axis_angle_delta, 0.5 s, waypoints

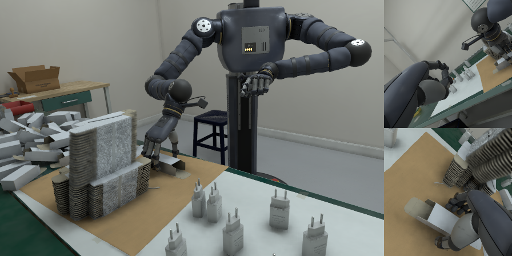R 595 -417 25, 0 0 -100, 71 -70 0, 63, tips 14 8 125, 21 86 126, 4 86 125, -12 86 122, -28 89 109. L 476 -119 153, 61 -29 -74, -60 45 -67, 0, tips 33 -78 94, 29 -110 121, 6 -40 64, -10 -37 59, -22 -37 55. Camera 1337 -376 374, -95 6 -32, 8 100 -6

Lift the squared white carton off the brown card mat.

right position: 0.0 0.0 0.0; gripper: 5.1; thumb: 0.1 0.6 0.0; index: 0.0 -0.6 0.0; middle: 0.0 -0.8 0.0; ring: 0.0 -0.8 0.0; little: 0.0 -0.9 0.0
left rotation: -0.17 0.98 0.11 0.2; thumb: 0.0 0.0 0.0; index: 0.0 0.0 0.0; middle: 0.0 0.0 0.0; ring: 0.0 0.0 0.0; little: 0.0 0.0 0.0
